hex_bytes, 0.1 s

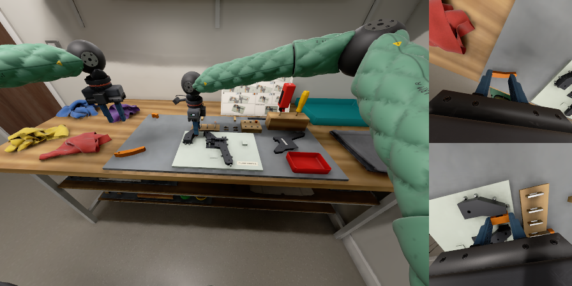R -82 378 569, 1 100 0, 6 0 100, 35. L -384 281 499, 0 100 0, 98 0 19, 36. Base. Head 3 38. Camera 435, 0 63 78, 100 0 0

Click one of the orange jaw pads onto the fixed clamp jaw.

80080181E800800800C72800800800800800800AC8800800800800800
